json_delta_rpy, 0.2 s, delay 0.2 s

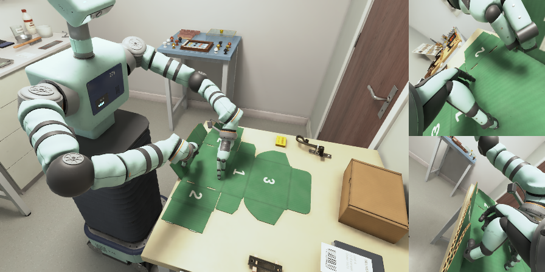R 432 -29 33, -8 14 -99, 22 97 12, 29, tips 12 11 91, 13 68 91, 5 37 63. L 550 -6 10, 0 -1 -100, -17 99 -1, 63, tips 13 13 102, 13 -89 103, 5 -37 63. Base. Camera 700 -616 677, -26 73 -63, 94 35 1

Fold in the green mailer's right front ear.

{"left": {"grip": 0.60, "thumb": {"thumb_x": 0.0, "thumb_y": -0.9, "thumb_z": 0.0}}}
